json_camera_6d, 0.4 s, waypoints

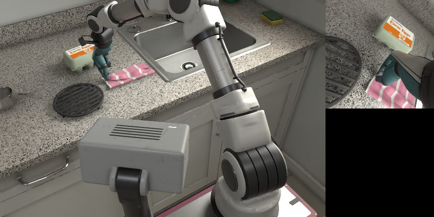R -217 -122 1166, 27 90 35, -48 -19 86, 0, tips 15 38 124, 17 53 124, 6 45 63, -10 43 56. Camera 1625, -4 -74 -68
{"arm": {"position": [-0.217, -0.122, 1.166], "rotation": [-0.833, 0.398, -0.385, -0.484, -0.185, 0.855], "gripper": 0.000, "thumb": [0.015, 0.038, 0.124], "index": [0.017, 0.053, 0.124], "middle": [0.006, 0.045, 0.063], "ring": [-0.010, 0.043, 0.056]}}

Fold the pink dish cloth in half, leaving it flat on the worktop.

{"arm": {"position": [-0.210, -0.130, 1.144], "rotation": [-0.809, 0.418, -0.413, -0.558, -0.325, 0.764], "gripper": 0.005, "thumb": [0.015, 0.033, 0.125], "index": [0.015, 0.061, 0.125], "middle": [0.006, 0.044, 0.071], "ring": [-0.010, 0.041, 0.065]}}
